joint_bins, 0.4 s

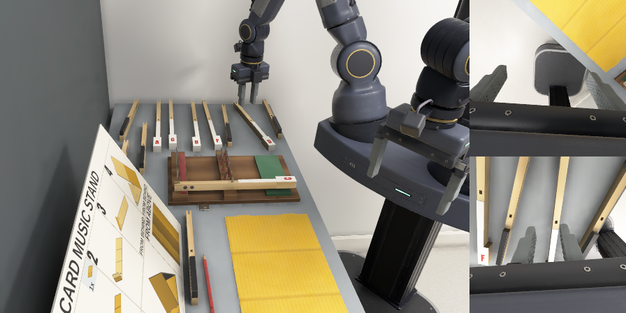R joints 45 13 -36 124 10 26 14, 126 -503 867, 0 0 -100, -98 20 0, 32. L joints -26 20 -9 99 -17 68 24, 428 145 1057, 0 0 -100, 0 -100 0, 110. Torso joints 530. Base. Camera 1021 337 1444, -60 -59 -54, -73 68 7

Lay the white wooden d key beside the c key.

164 150 144 119 168 118 107 74 128 128 128 128 128 128 128 255 128 128 128 128
